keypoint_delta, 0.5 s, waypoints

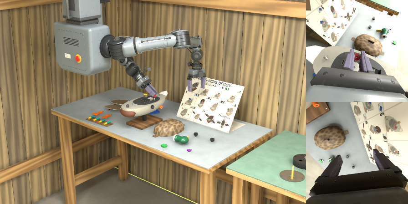R 258 888 2744, 0 100 -1, 81 1 58, 94. L -3 944 2815, 67 66 -34, -45 0 -89, 20. Base. Camera 1941, 0 34 94, 100 1 0

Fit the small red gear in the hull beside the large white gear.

R500500500 L500505498508503519490503483
